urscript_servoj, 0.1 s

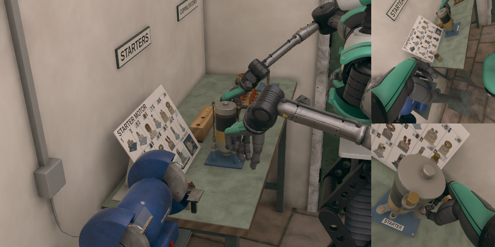R joints 90 68 -116 114 40 -46 72, 467 -263 144, -1 2 -100, 100 -2 -1, 17, tips 15 31 125, 24 62 125, 6 63 125, -10 41 61, -22 40 55. L joints 101 120 -89 130 116 -72 -41, 273 370 343, 0 -1 -100, -64 77 -1, 24, tips 15 -27 124, 23 -67 125, 6 -66 125, -10 -41 66, -21 -39 60. Torso joints 392. Base. Camera 74 1404 956, 29 -85 -44, -95 -30 -5
servoj([1.5657, 1.1921, -2.0264, 1.9897, 0.7014, -0.8024, 1.2511]) # right
rq_move(210) # right
set_thumb([0.015, 0.031, 0.125]) # right
set_index([0.024, 0.062, 0.125]) # right
set_middle([0.006, 0.063, 0.125]) # right
set_ring([-0.010, 0.041, 0.061]) # right
set_little([-0.022, 0.040, 0.055]) # right
servoj([1.7691, 2.0984, -1.5606, 2.2713, 2.0316, -1.2584, -0.7229]) # left
rq_move(190) # left
set_thumb([0.015, -0.027, 0.124]) # left
set_index([0.023, -0.067, 0.125]) # left
set_middle([0.006, -0.066, 0.125]) # left
set_ring([-0.010, -0.041, 0.066]) # left
set_little([-0.021, -0.039, 0.060]) # left
set_torso([0.392])
set_base([0.000, 0.000, 0.0000])

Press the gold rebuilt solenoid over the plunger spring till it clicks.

set_middle([0.006, 0.064, 0.125]) # right
set_ring([-0.010, 0.041, 0.063]) # right
set_little([-0.021, 0.038, 0.058]) # right
set_middle([0.006, -0.067, 0.125]) # left
set_base([0.000, 0.000, -0.0001])
